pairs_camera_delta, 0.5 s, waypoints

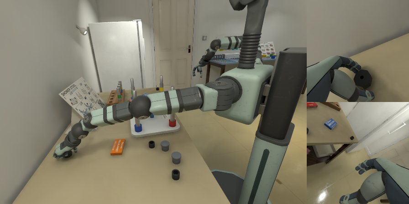R 360 -216 1208, 6 92 39, -48 -31 82, 64, tips 12 0 105, 20 77 105, 5 77 106, -9 34 55. L -423 253 731, -11 68 72, 92 -20 33, 56, tips 12 -5 105, 20 -74 106, 5 -73 105, -9 -34 55. Base. Camera 521, -5 -92 -40

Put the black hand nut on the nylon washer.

R: position x=+0 y=+0 z=+0 grip=+1 thumb thumb_x=+0 thumb_y=+0 thumb_z=+0 index index_x=+0 index_y=+0 index_z=+0 middle middle_x=+0 middle_y=+0 middle_z=+0 ring ring_x=+0 ring_y=+0 ring_z=+0 | L: position x=+0 y=+0 z=+1 rotation rx=-0.3 ry=-0.1 rz=+0.2 grip=-10 thumb thumb_x=+0 thumb_y=-7 thumb_z=+0 index index_x=+0 index_y=+6 index_z=+0 middle middle_x=+0 middle_y=+7 middle_z=+0 ring ring_x=+0 ring_y=+0 ring_z=+0 | base forward=+0 left=+0 turn_left=+0.0
